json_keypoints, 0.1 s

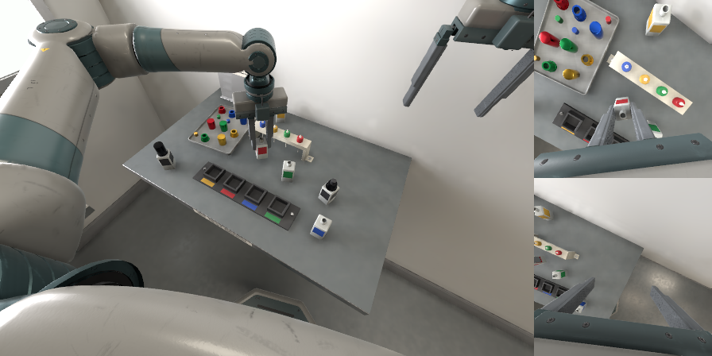R 584 -243 268, 0 0 -100, 0 -100 0, 128. L 567 147 72, 0 0 -100, 42 -91 0, 33. Base. Camera 127 17 537, 56 14 -81, 25 -97 0
{"right": {"points": [584.0, -242.7, 387.9, 583.9, -168.7, 267.9, 583.7, -316.7, 267.9]}, "left": {"points": [567.3, 147.0, 192.4, 578.7, 122.8, 72.4, 556.0, 171.2, 72.4]}, "base": [0.0, 0.0, 0.000]}

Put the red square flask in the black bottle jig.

{"right": {"points": [583.5, -242.1, 388.3, 583.4, -168.3, 268.2, 583.2, -316.3, 268.4]}, "left": {"points": [516.9, 168.7, 211.2, 519.5, 147.4, 91.2, 514.1, 190.2, 91.2]}, "base": [0.0, 0.1, 0.000]}
